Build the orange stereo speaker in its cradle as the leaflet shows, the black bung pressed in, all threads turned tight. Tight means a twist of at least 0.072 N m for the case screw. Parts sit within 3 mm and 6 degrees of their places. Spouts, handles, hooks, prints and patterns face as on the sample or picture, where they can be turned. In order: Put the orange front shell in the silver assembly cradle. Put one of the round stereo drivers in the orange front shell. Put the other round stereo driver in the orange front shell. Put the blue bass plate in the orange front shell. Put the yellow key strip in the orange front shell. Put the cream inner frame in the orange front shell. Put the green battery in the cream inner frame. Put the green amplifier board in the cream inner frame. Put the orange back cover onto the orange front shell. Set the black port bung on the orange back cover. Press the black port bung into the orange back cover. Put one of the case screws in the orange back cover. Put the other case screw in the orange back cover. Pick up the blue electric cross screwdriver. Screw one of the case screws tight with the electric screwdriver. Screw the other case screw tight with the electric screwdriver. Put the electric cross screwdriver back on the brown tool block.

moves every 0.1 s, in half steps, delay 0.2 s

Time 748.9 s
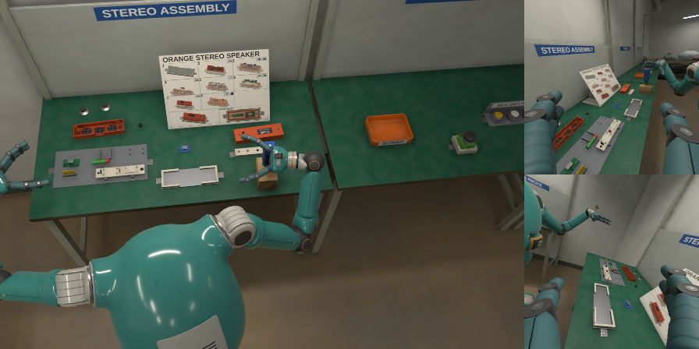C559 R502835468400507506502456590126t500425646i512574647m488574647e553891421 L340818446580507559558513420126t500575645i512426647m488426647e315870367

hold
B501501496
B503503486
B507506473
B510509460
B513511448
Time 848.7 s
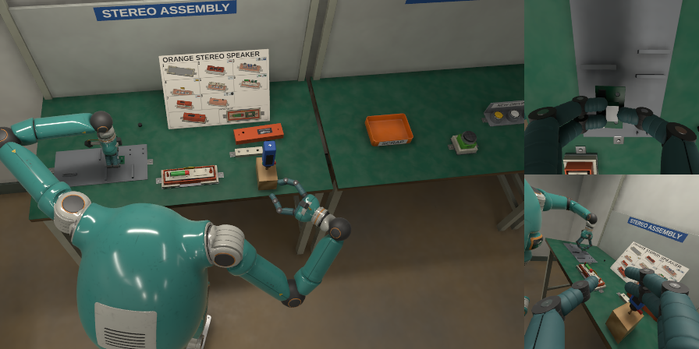C559 R530835438420507560552456574035t500474645i512525646m488525646e546891371 L385881492499600501490499600011t500515629i512487630m488487630e314815464

L604500490e587508564
L601500490e593500554
L601500490501498498500e597504546
L604500490e599508540
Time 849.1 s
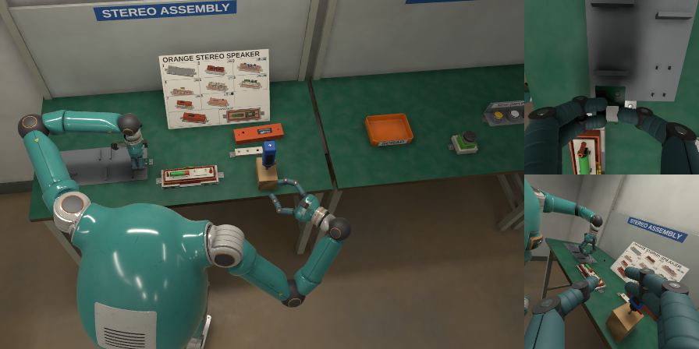C559 R530835438420507560552456574035t500474645i512525646m488525646e546891371 L409881490499600500489500599011t500515629i512487630m488487630e332818480

L604500490e605506532
L603500489500498500500
L604498490
L603498491
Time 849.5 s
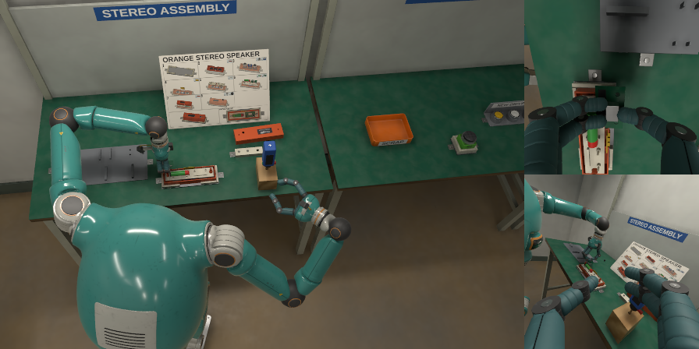C559 R530835438420507560552456574035t500474645i512525646m488525646e546891371 L431881489499600501488499599011t500515629i512487630m488487630e354819489

L596500491
L586502490
L563506492501498498500
L541512497
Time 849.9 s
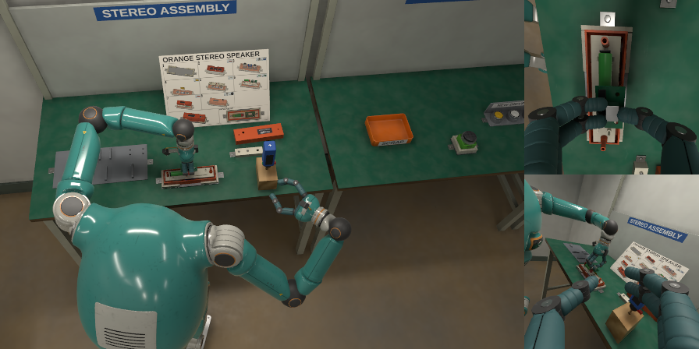C559 R530835438420507560552456574035t500474645i512525646m488525646e546891371 L453881487499600501487499599011t500515629i512487630m488487630e377820492

L520514501
L506512499
hold
hold
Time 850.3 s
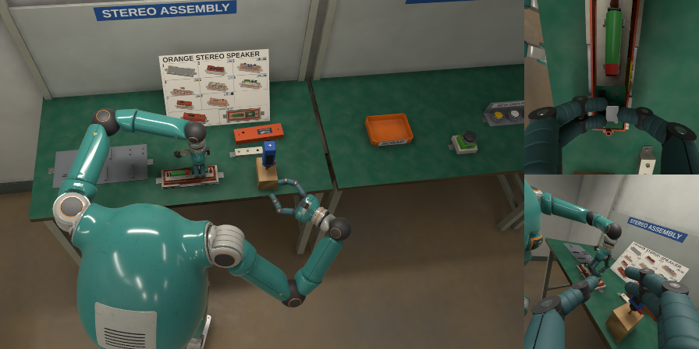C559 R530835438420507560552456574035t500474645i512525646m488525646e546891371 L461883486499600501486499599011t500515629i512487630m488487630e387822491

hold
L500500500497502497500
L499502502495502493500
L499506502495502493500
L499510502495504493500
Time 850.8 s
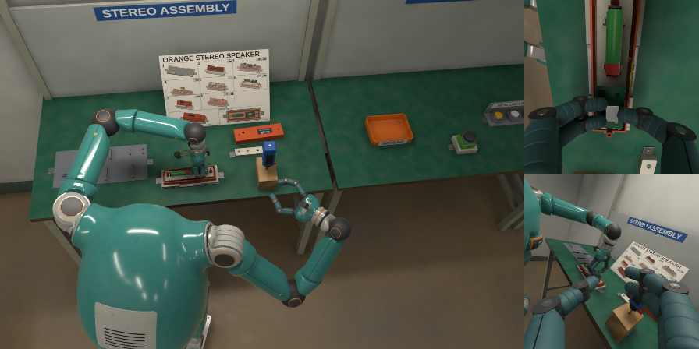C559 R530835438420507560552456574035t500474645i512525646m488525646e546891371 L461883486500600500487500599011t500515629i512487630m488487630e386823491

L500512500
L500514500
L501512498i500505498
hold
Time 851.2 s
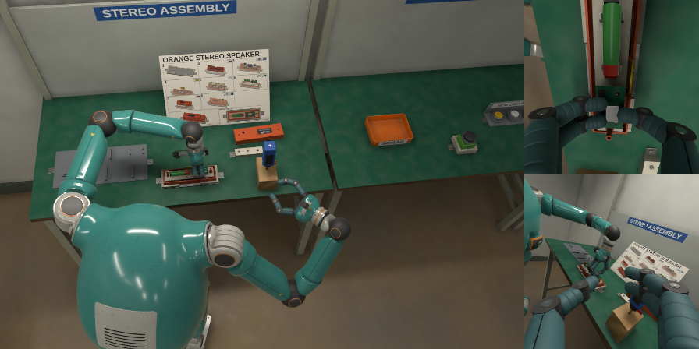C559 R530835438420507560552456574035t500474645i512525646m488525646e546891371 L461885486505600497489503599011t500515629i512487630m488487630e384825492

L500502500
hold
hold
hold
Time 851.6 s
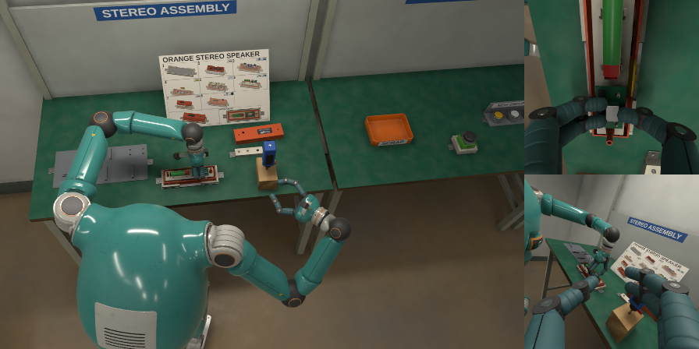C559 R530835438420507560552456574035t500474645i512525646m488525646e546891371 L461887486505600497489503599011t500515629i512487630m488487630e384826492

Lt500498500i500502499m500501500
Lt500500499i500501500m500501500
Lt500502500i500499500m500498500
Lt500503500i500497500m500497500
Lt500503500i500496500m500496500
hold
Li500497500m500498500
